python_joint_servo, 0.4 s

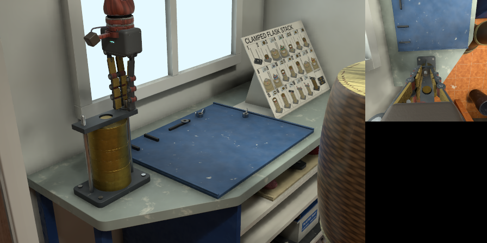R joints -22 31 31 78 0 39 108, 622 243 213, 1 0 -100, -100 -8 -1, 23. Torso joints 445. Base. Camera -200 819 568, 68 -63 -38, -69 -73 -3
arm.servo_j([-0.389, 0.548, 0.533, 1.365, -0.002, 0.682, 1.878])
arm.gripper.move(0.023)
torso.move(0.445)
base.move(0.000, 0.000, 0.000)

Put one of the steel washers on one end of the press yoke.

arm.servo_j([-0.389, 0.551, 0.532, 1.363, -0.003, 0.683, 1.879])
arm.gripper.move(0.038)
